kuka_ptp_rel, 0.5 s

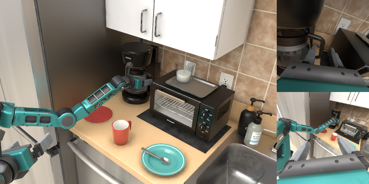R joints 60 32 0 126 -72 87 -16, 326 -106 319, 17 95 -25, 94 -8 33, 94. L joints 68 15 20 49 148 44 23, 719 568 167, 72 64 -27, 68 -73 10, 43. Torso joints 146. Camera 583 -716 838, 6 86 -50, 100 -6 3

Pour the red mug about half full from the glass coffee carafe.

L: PTP_REL {A1 9.20, A2 4.54, A3 -2.36, A4 -23.67, A5 -11.55, A6 -14.88, A7 13.97}
